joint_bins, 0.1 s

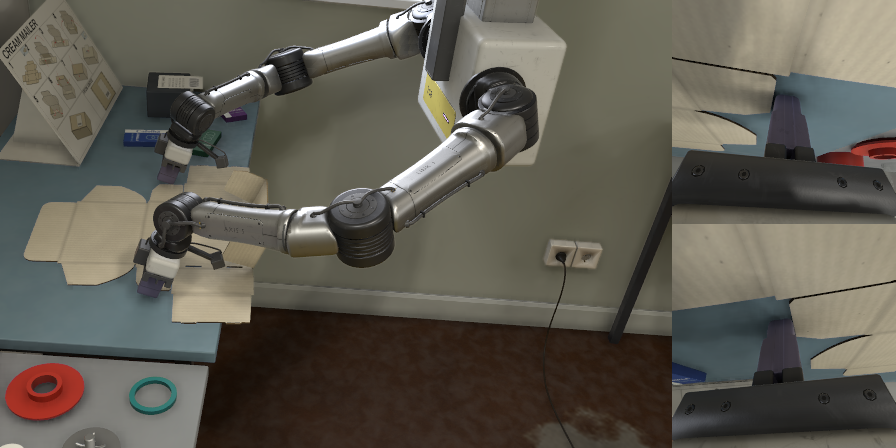R joints 61 19 -68 74 44 -81 54, 660 -111 18, 34 -4 -94, 9 100 -1, 0. L joints 72 36 -85 67 68 -61 30, 694 283 18, 35 -2 -94, 9 100 1, 0. Torso joints 266. Base. Camera 642 1431 965, -20 -80 -57, -98 18 10

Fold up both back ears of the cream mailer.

128 127 128 127 128 128 128 4 128 128 128 128 128 128 128 4 128 128 128 128
